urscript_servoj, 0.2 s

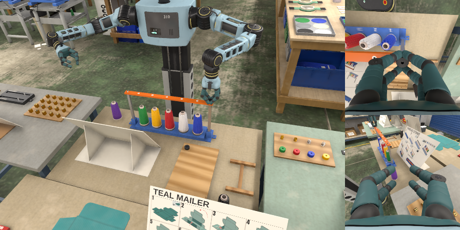R joints -40 62 50 83 134 -92 3, 364 -477 342, 43 81 -40, 88 -47 0, 28, tips 18 -22 131, 19 22 131, -19 22 131, -19 -22 131. L joints 62 72 -65 108 -98 90 125, 442 342 258, 0 0 -100, -2 100 0, 0, tips 19 5 130, 19 -7 131, -19 -6 131, -19 6 130. Torso joints 832. Base. Camera 1393 500 968, -72 -27 -64, -30 95 -7
servoj([-0.6929, 1.0740, 0.8757, 1.4437, 2.3400, -1.6020, 0.0505]) # right
rq_move(191) # right
set_thumb([0.018, -0.022, 0.131]) # right
set_index([0.019, 0.022, 0.131]) # right
set_middle([-0.019, 0.022, 0.131]) # right
set_ring([-0.019, -0.022, 0.131]) # right
servoj([1.0836, 1.2594, -1.1409, 1.8821, -1.7177, 1.5738, 2.1855]) # left
rq_move(255) # left
set_thumb([0.019, 0.005, 0.130]) # left
set_index([0.019, -0.007, 0.131]) # left
set_middle([-0.019, -0.006, 0.131]) # left
set_ring([-0.019, 0.006, 0.130]) # left
set_torso([0.832])
set_base([0.000, 0.000, 0.0000])

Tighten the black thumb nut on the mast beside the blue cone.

rq_move(192) # right
set_middle([-0.019, 0.023, 0.131]) # right
set_ring([-0.019, -0.023, 0.131]) # right
servoj([1.0859, 1.2598, -1.1422, 1.8843, -1.7179, 1.5752, 1.5811]) # left
rq_move(254) # left
set_thumb([0.018, -0.002, 0.128]) # left
set_index([0.019, 0.006, 0.125]) # left
set_middle([-0.019, 0.006, 0.125]) # left
set_ring([-0.019, -0.006, 0.125]) # left
set_base([0.000, 0.000, 0.0002])
